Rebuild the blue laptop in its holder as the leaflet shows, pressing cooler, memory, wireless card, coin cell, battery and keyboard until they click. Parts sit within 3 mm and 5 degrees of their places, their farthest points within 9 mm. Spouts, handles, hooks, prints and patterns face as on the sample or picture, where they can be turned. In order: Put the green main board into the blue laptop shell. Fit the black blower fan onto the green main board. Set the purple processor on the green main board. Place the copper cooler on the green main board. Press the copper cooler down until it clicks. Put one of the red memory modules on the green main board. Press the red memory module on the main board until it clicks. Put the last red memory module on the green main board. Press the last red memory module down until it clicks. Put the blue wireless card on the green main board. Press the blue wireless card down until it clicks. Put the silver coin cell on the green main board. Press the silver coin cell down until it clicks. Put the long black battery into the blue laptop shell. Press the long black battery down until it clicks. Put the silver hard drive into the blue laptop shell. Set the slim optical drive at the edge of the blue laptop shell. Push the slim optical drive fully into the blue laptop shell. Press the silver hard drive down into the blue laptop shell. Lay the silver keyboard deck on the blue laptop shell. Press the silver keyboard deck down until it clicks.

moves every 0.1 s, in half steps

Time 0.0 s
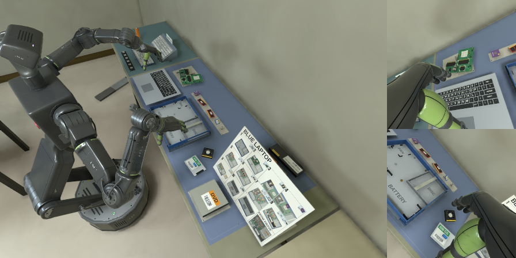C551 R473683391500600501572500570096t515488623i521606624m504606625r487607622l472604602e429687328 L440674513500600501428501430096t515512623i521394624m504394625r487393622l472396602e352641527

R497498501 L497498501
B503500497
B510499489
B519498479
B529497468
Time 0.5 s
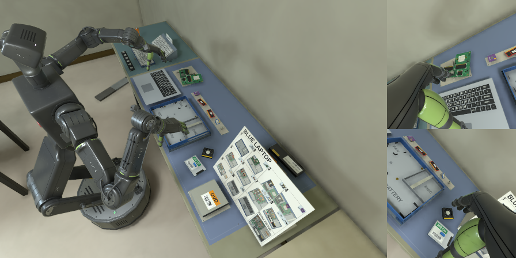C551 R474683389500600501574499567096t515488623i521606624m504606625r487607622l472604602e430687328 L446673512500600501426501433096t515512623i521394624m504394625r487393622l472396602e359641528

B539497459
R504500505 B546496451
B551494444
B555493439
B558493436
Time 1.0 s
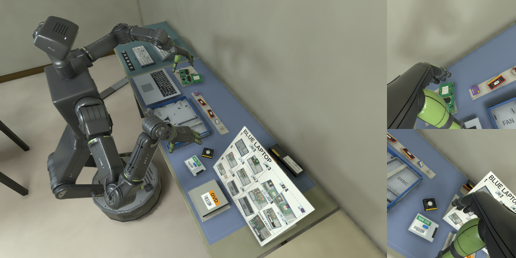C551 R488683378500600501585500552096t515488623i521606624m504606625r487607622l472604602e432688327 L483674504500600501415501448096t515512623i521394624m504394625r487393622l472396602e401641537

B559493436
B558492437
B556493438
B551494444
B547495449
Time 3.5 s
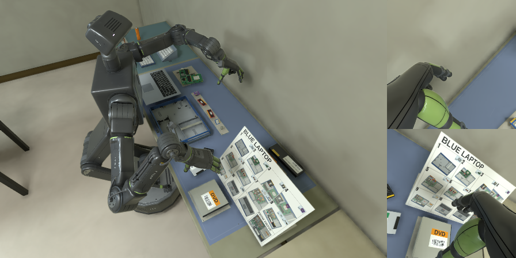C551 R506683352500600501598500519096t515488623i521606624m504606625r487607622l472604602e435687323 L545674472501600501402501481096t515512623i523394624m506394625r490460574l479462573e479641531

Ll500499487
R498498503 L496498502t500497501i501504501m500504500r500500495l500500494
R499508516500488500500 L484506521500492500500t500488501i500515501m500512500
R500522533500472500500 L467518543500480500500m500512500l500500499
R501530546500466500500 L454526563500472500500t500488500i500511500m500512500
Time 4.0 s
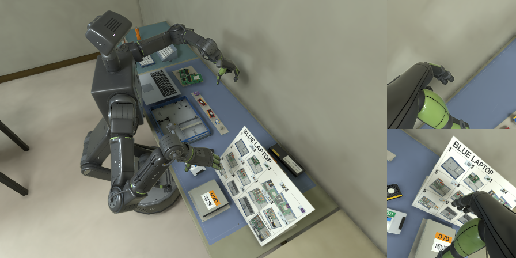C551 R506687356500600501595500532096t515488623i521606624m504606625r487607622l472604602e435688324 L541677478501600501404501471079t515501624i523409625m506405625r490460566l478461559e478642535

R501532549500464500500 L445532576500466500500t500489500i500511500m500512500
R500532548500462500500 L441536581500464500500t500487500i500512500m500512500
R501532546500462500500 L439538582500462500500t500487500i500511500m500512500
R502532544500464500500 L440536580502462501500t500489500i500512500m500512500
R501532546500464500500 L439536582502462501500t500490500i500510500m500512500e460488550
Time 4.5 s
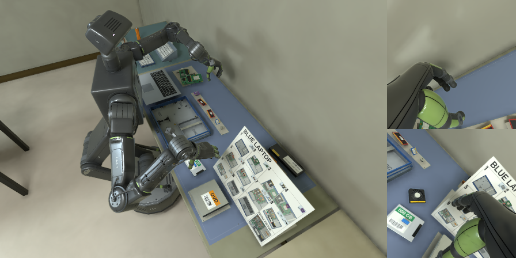C551 R507695368499600500580500560096t515488623i521606624m504606625r487607622l472604602e435690325 L527686497502600501418502443046t515485624i523424626m506422625r490460566l478461560e469646551

R501532546500464500500 L439536582502462501500t500491500i500506500m500505500e455470547
R501532546501464498500 L439534582502462501500t500497500i500503500m500505500e453472546
R501532546501464498500 L440534580501462503500t500497500e455488542
R503532545500464500500 L441534581500462500500t500497499i500503499m500503499e454492541
R503532545500464500500 L440538583500462500500t500498500i500501500m500501500e449496541
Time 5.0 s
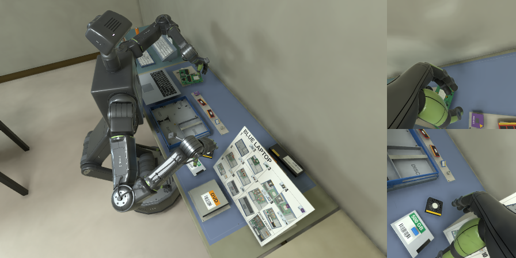C551 R508705380499600500554500584096t515488623i521606624m504606625r487607622l472604602e439686324 L511696519501600502443502418030t515476624i523432625m506431625r490460566l478461560e456641564

R502532544500464500500 L440536583502464501500t500496499i500502499m500503499
R500530543500466500500 L439536582502462501500t500500501i500499500m500500501e451508535
R501526539501468498500e532492507 L440534580502462501500m500499500e446504534
R500518526501480498500e522506507 L440534580502464501500t500501500e444514535
Re508506503 L440536580502464501500e441524535
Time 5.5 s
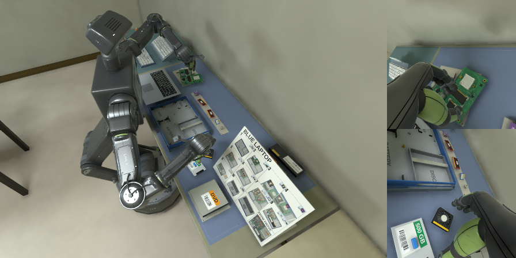C551 R509713391500600500528500596096t515488623i521606624m504606625r487607622l472604602e447682324 L493707544501600503478503402029t515475624i523432625m506431625r490460566l478461560e441644574

L440536580500462500500
L440536580500462500500
L445538576502464501500
L450540568502466501500
L462542549502472501500
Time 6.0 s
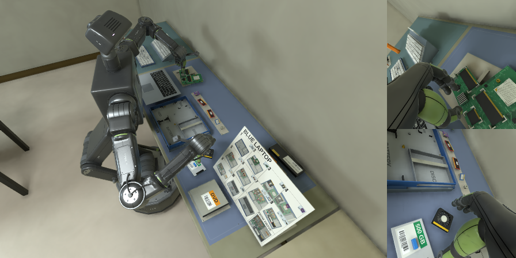C551 R508713391500600500528500596096t515488623i521606624m504606625r487607622l472604602e447683324 L479718564499600503512503401029t515475624i523432625m506431625r490460566l478461560e424651581

L477542528502478501500
L492526512503488499500
L498510503
L498500499500500500500
L498498499
hold
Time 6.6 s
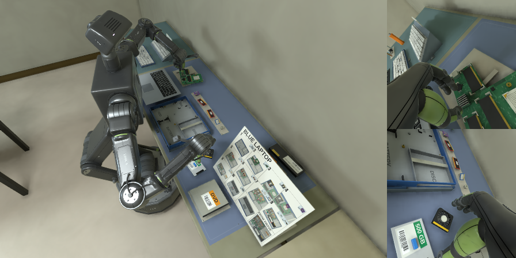C551 R508713391500600500528500596096t515488623i521606624m504606625r487607622l472604602e447683324 L477723566499600503519504402029t515475624i523432625m506431625r490460566l478461560e423653581

hold
R499498502
L500496500
hold
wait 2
L503516499
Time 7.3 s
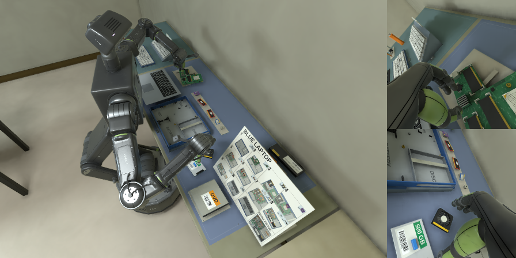C551 R508713391500600500528500596096t515488623i521606624m504606625r487607622l472604602e447683324 L477723566499600503519504402029t515475624i523432625m506431625r490460566l478461560e423653581

L506532499500502500500
L503530499
L500520500
L500510500
hold
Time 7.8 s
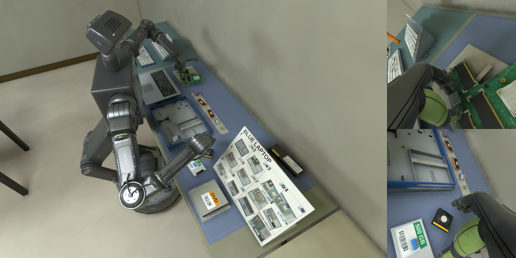C551 R508713391500600500528500596096t515488623i521606624m504606625r487607622l472604602e447683324 L478729566499600503518504402029t515475624i523432625m506431625r490460566l478461560e425655581

hold
Lt500496500i500504500m500504500
hold
Li500504500m500504500
Lt500497500i500504500m500504500
Lt500497500i500504500m500504500
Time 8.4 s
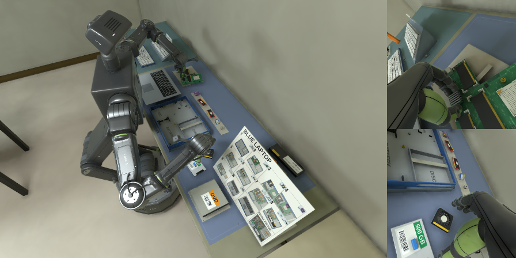C551 R508713391500600500528500596096t515488623i521606624m504606625r487607622l472604602e447683324 L478729566499600503518503402020t515472624i523436625m506436625r490460566l478461560e425655581

Lt500499500i500502500m500505500
Lt500496499i500502499m500502499
L498500499t501485496i499506498m500506497r500499498l501499498
Lt502475491i498511496m500509495r500500497
Lt503474491i498512496m500511495r500500497l501500497
Li498513496m499512495r500500497l500500497
Lr500500497
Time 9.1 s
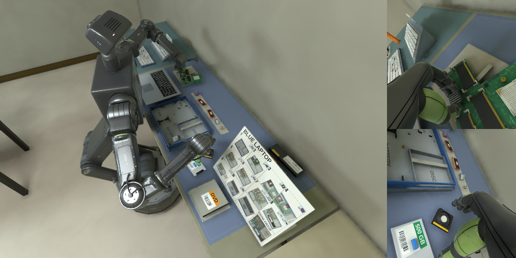C551 R508713391500600500528500596096t515488623i521606624m504606625r487607622l472604602e447683324 L478730566499600503518503402016t515469624i523438625m507438625r490460562l479461556e425655581

Lr500500497l500500498
Lr500500497l501499498
hold
L500496500501500496500r500499497l500499498
L497490501501500491500
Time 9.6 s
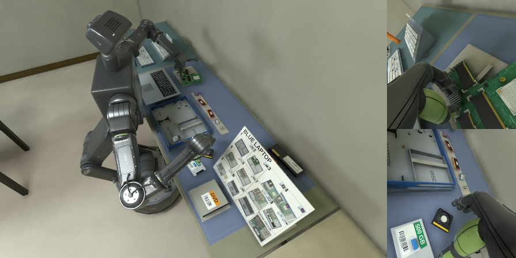C551 R508713391500600500528500596096t515488623i521606624m504606625r487607622l472604602e447683324 L478729566499600503518503402016t515469624i523438625m506438625r491460559l479460553e425655581

L497480501502500487500
L497472501503500485500t502475490r499499499l500499498
L498460496502498489500
L498442489501496496500e493480500
L494442465501496498500r500498499
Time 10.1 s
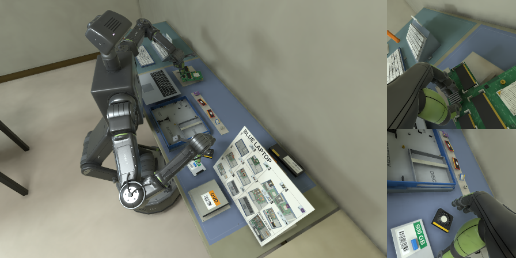C551 R508713391500600500528500596096t515488623i521606624m504606625r487607622l472604602e447682324 L478721565509599505520503402016t515469624i523438625m506438624r490458556l478458551e420653582

L490454431500494500500
L486472405500492500500
L484486394500492500500e594470466
L484496391499492502500e607454451
L482496392499490502500e611456437
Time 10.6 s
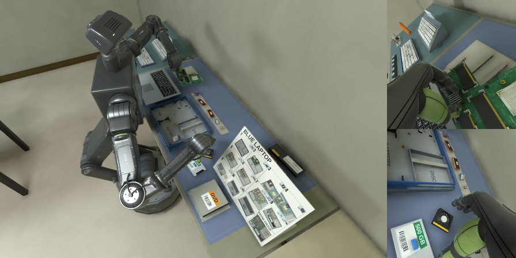C551 R508713391500600500528500596096t515488623i521606624m504606625r487607622l472604602e447683324 L474714541509599506526503403016t515469624i523438625m506438624r490457556l478458551e440646574

L481498394499490502500e605476433
L482498392497492501500e600494422
L482500392497492501500e595504412
L482498392500492500500
R497496501 L482498390498492499500
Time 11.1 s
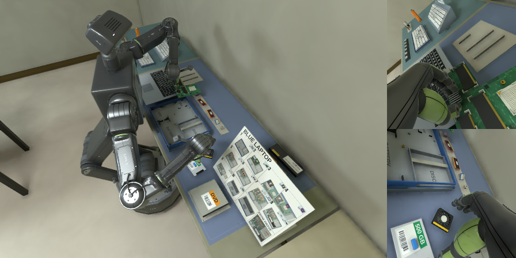C551 R509713391500600500528500596096t515488623i521606624m504606625r487607622l472604602e447682324 L470714512508599507533504406016t515469624i523438625m506438624r490457556l478458551e467643553

L482498390497490501500
L482498392497490501500
L482498392497492501500
L482500397497492501500
L484502405498492499500
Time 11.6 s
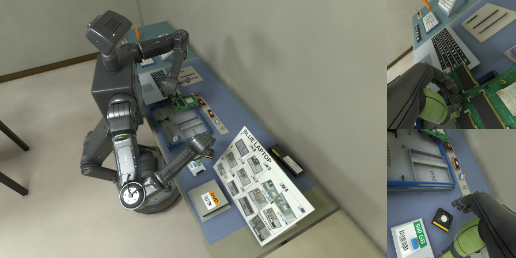C551 R508713391500600500528500596096t515488623i521606624m504606625r487607622l472604602e447682324 L466714483507600507541503409016t515469624i523438625m506438624r490457556l478458551e482647524

L486508423498494499500
L489514445498496499500
L493514467497496501500e505526470
L496506488
hold
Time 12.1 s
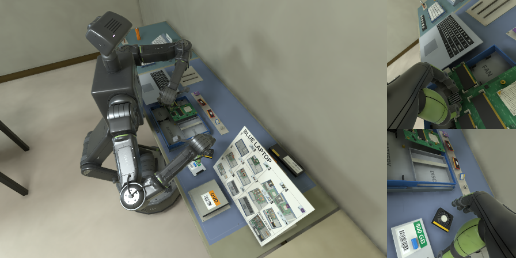C551 R508713391500600500528500596096t515488623i521606624m504606625r487607622l472604602e447683324 L464717469507600506544503410016t515469624i523438625m506438624r490457556l478458551e485652511

hold
Lt501475490m500510496
hold
hold
L498498503501500498500
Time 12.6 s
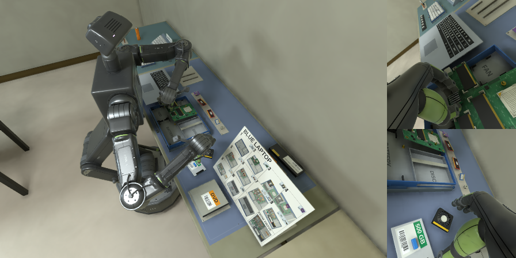C551 R508713391500600500528500596096t515488623i521606624m504606625r487607622l472604602e447683324 L464717469507600506544502410016t515469624i523438625m506438625r490457556l478458551e485652511

hold
hold
hold
L493508500501502491500e502510489
L490518501504504486500e504524483
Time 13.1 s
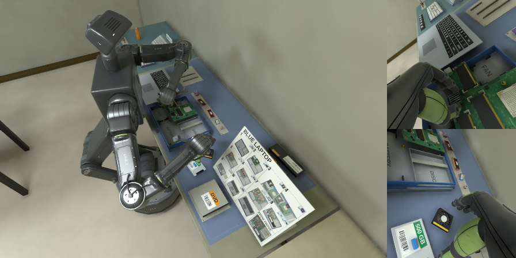C551 R508713391500600500528500596096t515488623i521606624m504606625r487607622l472604602e447682324 L463718469509599507544502410016t515469624i523438625m506438625r490457556l478458551e485653511

L493524500504502491500e502532487
L496526502e501532496
L497520501e498534499
L497516501e499530502
L499510502e497526501
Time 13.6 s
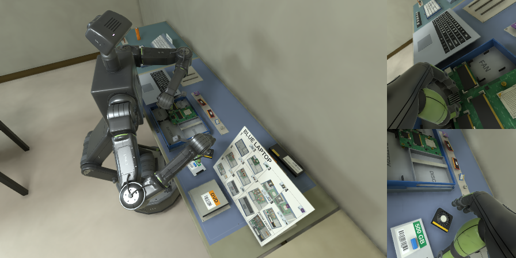C551 R508713391500600500528500596096t515488623i521606624m504606625r487607622l472604602e447682324 L463725469513599508543502410016t514469624i523438625m506438625r490457556l478458551e485662509

L498508503e498524503
Lt503476491m500512495e497520501
L498508503t502481494i499510497m500509497e497522501
Lt501494498i500503499m500503499e497520498
Lt500501500i500499500m499499500
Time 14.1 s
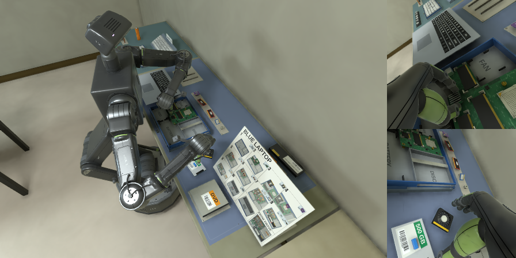C551 R508713391500600500528500596096t515488623i521606624m504606625r487607622l472604602e447682324 L463725469514599508543501410017t515469623i523437626m506437625r490457556l478458551e484667511

Lt500503500i500497500m499497500
Lt500503500
hold
Lt500503501m500498501
hold
Lt500504501
Lm501497501
hold
L499506502t499505502
L499504502496500507500e501488506
L501502503490500515500t499506502m500497502e501474513
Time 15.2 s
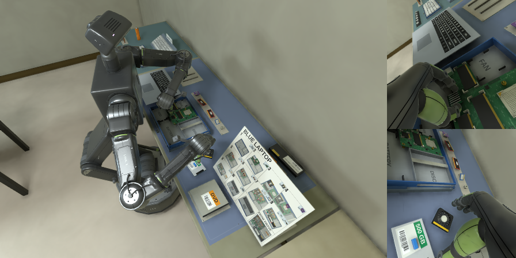C551 R508713391500600500528500596096t515488623i521606624m504606625r487607622l472604602e447682324 L463725469513599507543501410021t515470623i523434626m506434624r490457556l478458551e484666511

L502500504488500518500e501466520
L501500503489500517500m499499500e501468517
L500500500493500510500t498506501m499500500
Lm500502499
Lt498504500
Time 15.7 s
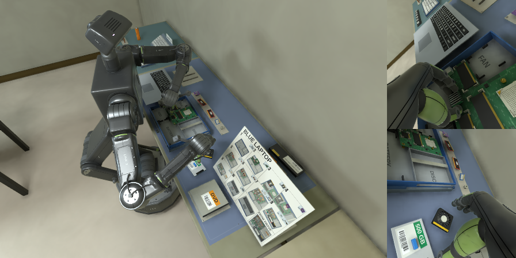C551 R508713391500600500528500596096t515488623i521606624m504606625r487607622l472604602e447682324 L463725469501600500543499410025t515473624i523434626m506432626r490457556l478458551e484660515

Lt500498501i500506500m501505500r500503510l501503509
Lt500496500
Lt501496500i500504500m500505500
Lt500493499i500501499m500500499
hold
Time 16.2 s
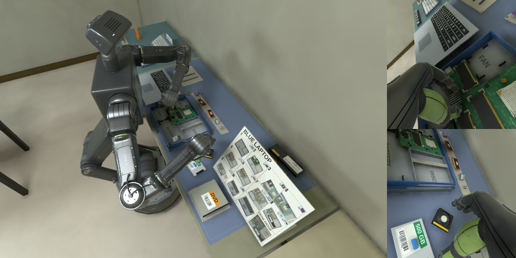C551 R508713391500600500528500596096t515488623i521606624m504606625r487607622l472604602e447682324 L463725469501600499543499410020t515471624i524436626m507436625r490460566l479461559e484660515

Lt501496499i500506499m500504499
Lt502487496i499512497m499510497r500500498l500499498
Lt503478492i498517495m499514495r500500497l500500497
L499500502t503474490i497516494m499514494
L499494502r500500497l501500497e502482494
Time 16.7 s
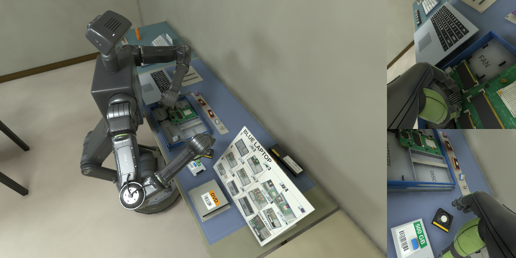C551 R508713391500600500528500596096t515488623i521606624m504606625r487607622l472604602e447682324 L463725469501600499543499410016t515469624i524438626m506438625r490460563l479461557e484660515

L500488500r500500497e502474494
L497488501l501499498
L497492501m499512495r500500497l500499498
hold
Lr500499497l500500498
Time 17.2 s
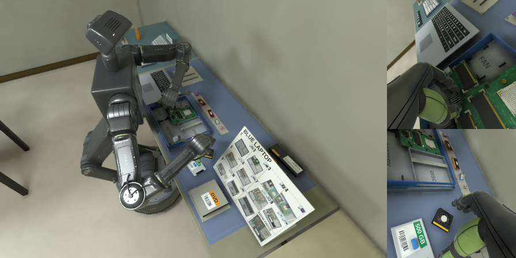C551 R508713391500600500528500596096t515488623i521606624m504606625r487607622l472604602e447682324 L463724469501600500543499410016t515470624i524439626m506439625r490460559l479460553e485657515

hold
L496502502503500492500l500499498
L496506502505502489500
L496504502506502492500r499499499
L498502503
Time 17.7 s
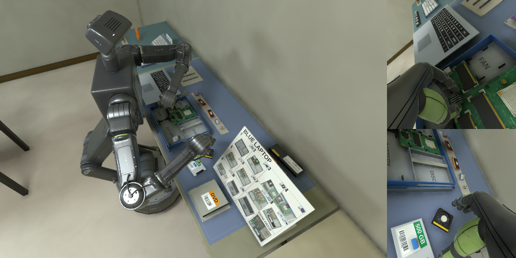C551 R508713391500600500528500596096t515488623i521606624m504606625r487607622l472604602e447682324 L463725470506600502542500409016t515470624i524439626m506439625r490459557l478459551e485657512

L498502503
L499504502t502474490m500511496r500498499l500499500
hold
L497500501t502480493i498511496m500508497r500499500
L497500501t500493498i499504499m500503499r500501500l500501500
Lt500501500i500499500m499499500
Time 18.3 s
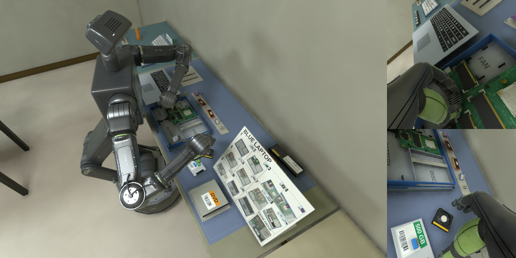C551 R508713391500600500528500596096t515488623i521606624m504606625r487607622l472604602e447682324 L463726470506600503542500409017t515470624i523438626m506438625r490457556l478458551e485657512

Lt500503500i500497500m499497500r500501500
Lt500504500i500496500m500496500
Lm500497500
Lt500501500i500498500m500497500
hold
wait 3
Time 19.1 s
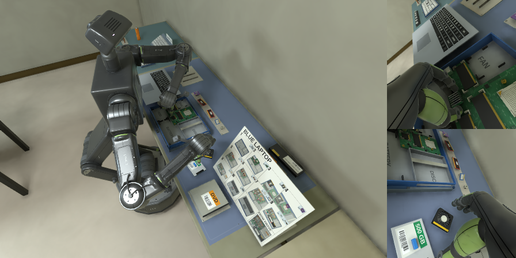C551 R508713391500600500528500596096t515488623i521606624m504606625r487607622l472604602e447682324 L463726470506600503542500409026t515475624i523434626m506433625r490458556l478459551e485657512

Ri501500500r500492501l500499501
Ri502500500m501500500r500462496l502480507
Ri502500500m502500500r502437471l505448498
Rm502500500r502447450l507438471
Rr502474452l505459452
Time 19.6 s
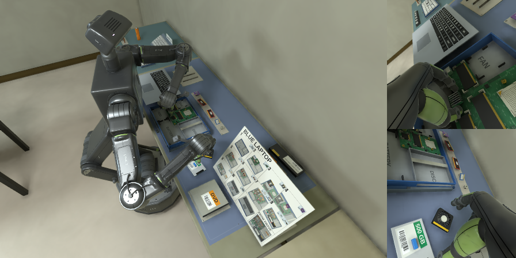C551 R508713391500600500528500596096t515488623i523606624m506606625r489541583l478542589e447682324 L463726470506600503542500409026t515474624i523434626m506433625r490458556l478459551e485657512

Rr501496473
Rl500500483
Rr500500497
R503506509t500511501i500485501m500488500l501501498 L499496502
R513522523t500512501r500500499 L499490502
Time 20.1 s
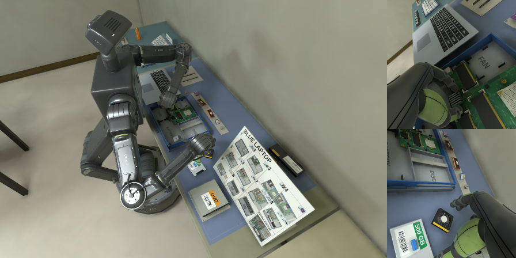C551 R509713392500600500528500596096t515490624i523601625m506604625r490540566l479539561e448683324 L463726470506600503542500409026t515474624i523434626m506433625r490458556l478459551e485657512

R520534535t500514501i501488500m500488500e516514508 L499480502i500499500m500501500r500501502l501501502e501478498
R523540542500498500500t500512500m500488500e531544530 L499470502t500499500r500501506l501501505e499466497
R524540540t500505500i500495500m500495500 L502462508500496500500m501500500r500501506l501501505e498454511
R520534535t500505500m500495500 L507458522499490502500e493452529
R513520523t500504500i500497500 L517456543499484502500r500500502l500500502e487460559
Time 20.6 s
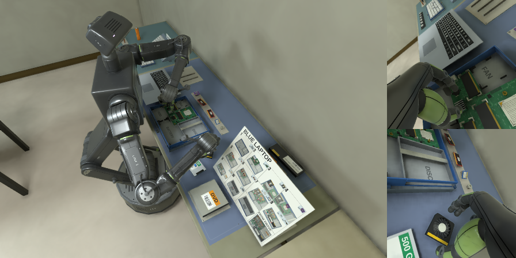C551 R515724401499600500527500596066t515506624i524587625m506588625r490540566l479539560e456693332 L464718472506600503545500411026t515474624i523433626m506434625r490459562l479460556e484648515

R504506512t500512500i500495500m500494499r500500498l500500498 L529458565499478502500r500500502l500500502
Rt500503500i500498500m500498500r500500499l500500499 L536464579499476502500r500500502e469460590
Rt500498500i500501500r500500501 L539464586499474502500r500500502l500500502e458432582
R497498501i500502500r500500501l500500501 L539466586499474502500r500500502e451432573
Rm500501500 L542466585500474500500l501500501e449444567
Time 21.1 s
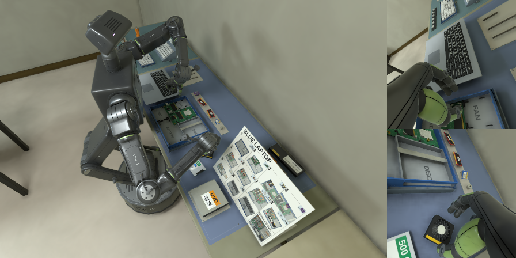C551 R516725403500600500527500596060t515510625i524585625m506585625r490540566l479539559e456694333 L475707495503600502566500425026t515474624i523433626m507433625r490459565l478461559e474634538

L542466585500474500500e450456558
Rt500499500 L539464586499474502500e451474559
L541466587499474502500e455490557
L541468587499474502500
L541468587500474500500
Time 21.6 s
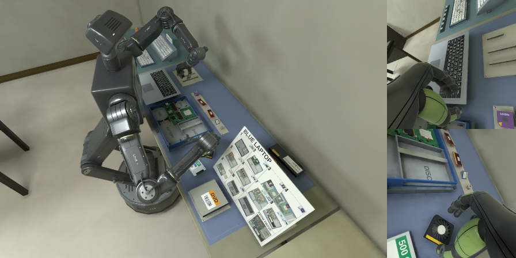C551 R516725403500600500527500596062t515509625i524585625m506585625r490540566l479539560e456694333 L486698518501600501583500444026t515474624i523433626m507433625r490459566l479460559e461628553

L541466587500474500500
L537468582500476500500e473482516
L534470575500478500500e479478506
L528474562500482500500e489492505
L522480550500486500500e494500506
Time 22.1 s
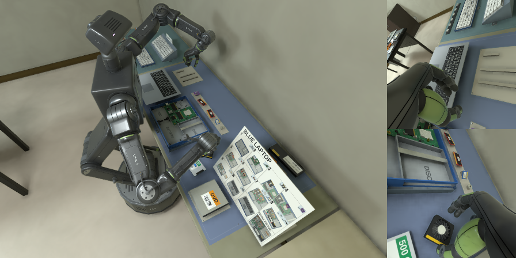C551 R516725403500600500527500596062t515509625i524585625m506585625r490540566l479539560e456694333 L496690538500600500593500462026t515474624i523433626m507433625r490459566l479460559e455626558

L515486536501490498500
hold
hold
L498498499500500500500
hold
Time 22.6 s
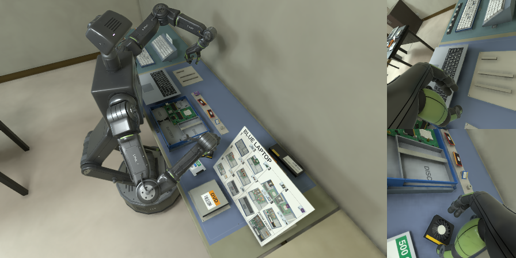C551 R516725403500600500527500596062t515509625i524585625m506585625r490540566l479539560e456694333 L498689541500600500594500466026t515474624i523433626m507433625r490459566l479460559e454626559

hold
R502518501
R503536502
R501534503
R499524502
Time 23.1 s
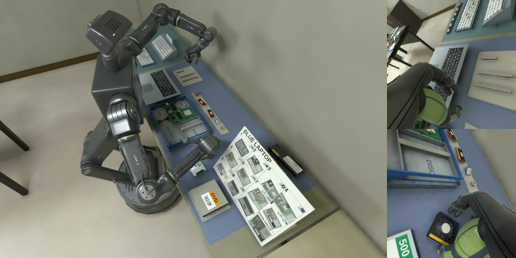C551 R516732403500600500527500596062t515509625i524585625m506585625r490540566l479539560e455696334 L498689541500600500594500466026t515474624i523433626m507433625r490459566l479460559e455626559

R497512501
hold
hold
Rt500505500i500495500m500495500
hold
Ri500495500m500495500
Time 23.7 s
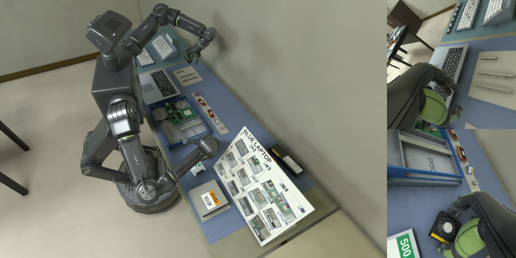C551 R516733403500600500527500596054t515512625i524581625m506581625r490540566l479539560e455697334 L498689541500600500594500465026t515474624i523433626m507433625r490459566l479460559e455626559

Rt500504500i500495500m500495500
Rt500504500i500495500m500495500
Rt500500499i500499500m500499500
Rt500505500i500499500m500499500l500500499
Rt501510499i500497500m500497499r500500497l500500497
Rt501513499i499495500m500495499l501500497
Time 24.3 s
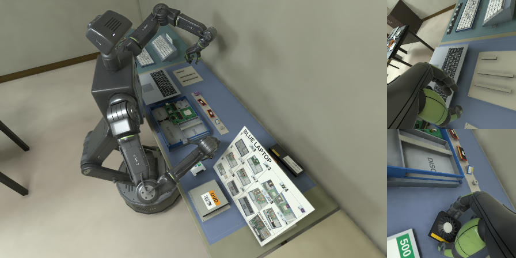C551 R516733403500600500527500596050t515514624i524579626m506579626r490540564l478539558e455697334 L498689541500600500594500466026t515474624i523433626m507433625r490459566l479460559e455626559

Rt501511499r500500497
Rt501513499i499493499m500493499r500500497l501501498
Rl501501498
Ri500493499r500500497l500500498
Rt500513498r500500497l500500498
R498492499
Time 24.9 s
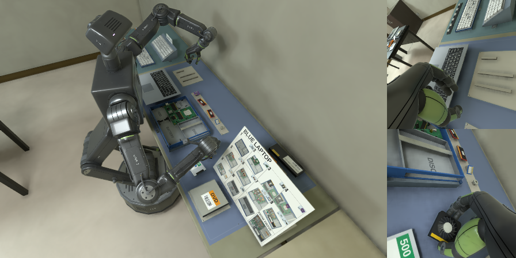C551 R516733403500600500527500596049t515514625i524578626m506578626r490540559l479540554e455697334 L498689541500600500594500466026t515474624i523433626m507433625r490459566l479460559e455626559

R498484499r500501497l500501498
R499480502
R499476502500498500500
R497462501500486500500r500501499l500501499
R495448504500472500500
